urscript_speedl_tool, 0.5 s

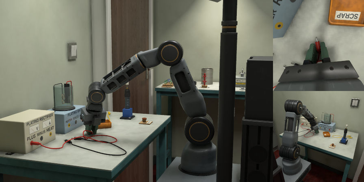R -200 398 1455, -20 92 34, 87 0 50, 16. Base. Camera 416, 0 16 99, 100 1 0

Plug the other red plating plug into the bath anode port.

speedl(in_tool([0.020, 0.007, -0.030, 0.02, 0.01, -0.06]), a=5)
rq_move(255)
set_base([0.000, 0.000, 0.000])
